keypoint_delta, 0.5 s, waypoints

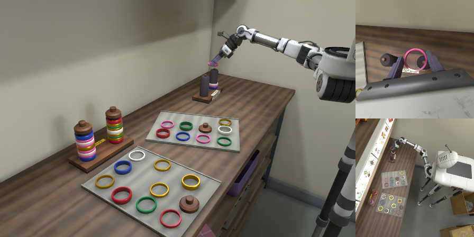R 210 406 1441, -63 77 14, 22 1 97, 59. Base. Camera 588, 1 47 88, 100 -3 0

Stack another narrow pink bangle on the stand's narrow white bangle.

R511504517501500507499499495 B500500500
